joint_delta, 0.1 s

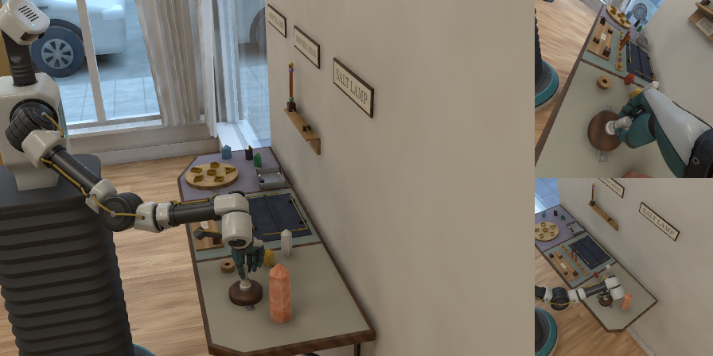R joints 43 32 54 60 -97 -82, 521 -417 85, 0 0 -100, 36 93 0, 17, tips 14 30 124, 21 62 126, 4 62 126, -13 60 122, -28 62 109. Torso joints 445. Base. Camera 330 -1784 1049, 17 88 -44, 98 -21 -4

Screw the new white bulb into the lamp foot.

R500500500499500502483t503522492i500488495m501494497r500497500l500497500 B500500500
